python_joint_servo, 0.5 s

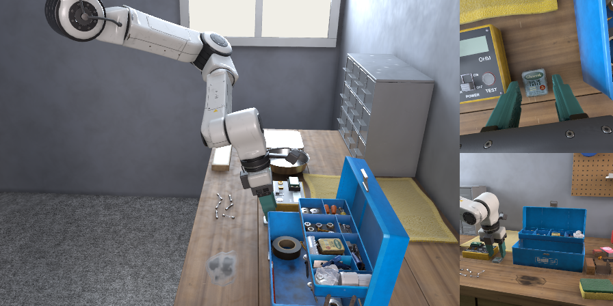R joints 6 74 122 117 138 71 -94, 582 -407 40, 21 -21 -96, -71 -71 0, 45. Torso joints 561. Camera -74 -990 575, 61 68 -40, 75 -67 0
arm.servo_j([0.103, 1.295, 2.125, 2.040, 2.410, 1.241, -1.632])
arm.gripper.move(0.045)
torso.move(0.561)

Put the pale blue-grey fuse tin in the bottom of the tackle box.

arm.servo_j([0.114, 1.259, 2.145, 1.976, 2.437, 1.207, -1.616])
arm.gripper.move(0.032)
